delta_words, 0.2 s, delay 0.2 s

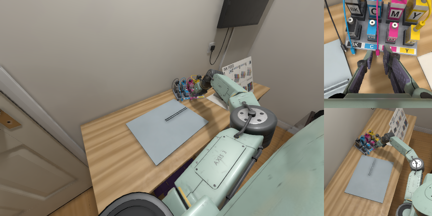R 240 459 681, -16 83 54, 96 0 28, 25. Base. Head -32 41. Camera 526, 0 66 75, 100 0 0

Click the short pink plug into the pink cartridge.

R left 2 down 4 away 2 tipnear 1 B500500500
